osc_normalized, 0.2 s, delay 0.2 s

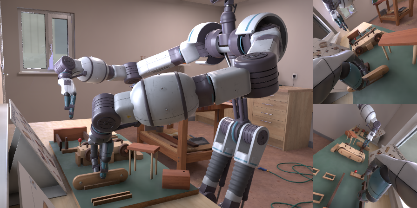R 761 -260 179, -1 2 -100, 17 98 2, 41, tips 22 16 153, 22 100 155, 9 54 93. L 755 222 69, 0 0 -100, 0 100 0, 10, tips 22 -43 154, 33 -74 155, 9 -74 154. Base. Camera 1010 1079 437, -46 -87 -15, -89 46 3

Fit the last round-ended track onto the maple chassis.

[0.000, 0.000, 0.000, 0.000, 0.000, 0.000, 0.31, 0.000, 0.000, 0.000, 0.000, 0.000, 0.000, 0.000, 0.000, 0.000, 0.000, 0.000, 0.030, 0.000, 0.000, 0.000, 1.00, 0.010, -0.060, -0.031, -0.004, 0.034, -0.014, -0.002, 0.030, -0.015, 0.000, 0.000, 0.000]
